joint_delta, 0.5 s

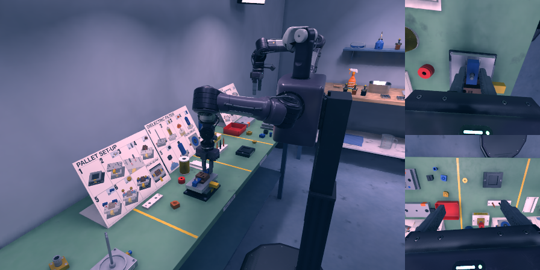R joints 15 130 3 121 -84 44 120, 334 -389 379, 0 0 -100, 0 100 0, 110. L joints 106 35 -127 112 -60 2 -112, 423 158 89, 0 0 -100, -100 9 0, 27. Torso joints 836. Base. Camera -54 1191 766, 40 -83 -39, -90 -43 -2

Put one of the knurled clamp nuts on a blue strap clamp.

R501500500501500500500500 L510506505510493504506509 B500500500
